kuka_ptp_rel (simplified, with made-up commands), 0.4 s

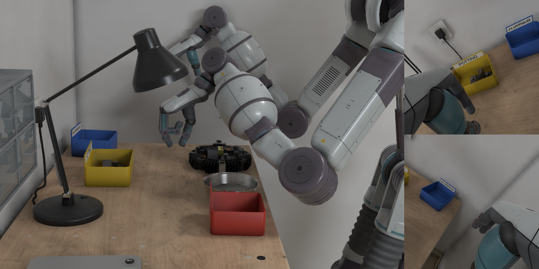R joints 33 11 11 116 17 -107 -9, 645 -321 208, 0 0 -100, 99 10 0, 119, tips 21 -14 152, 30 130 154, 6 130 155. L joints 37 21 -41 118 3 -108 62, 605 75 106, 1 0 -100, -92 -38 -1, 5, tips 21 -40 153, 24 -77 154, 9 -54 93. Torso joints 569. Base. Camera 396 1662 567, 8 -96 -27, -100 -9 3

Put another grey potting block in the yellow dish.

L: PTP_REL {A1 -3.95, A2 3.18, A3 -3.65, A4 10.26, A5 3.58, A6 3.11, A7 -5.98}
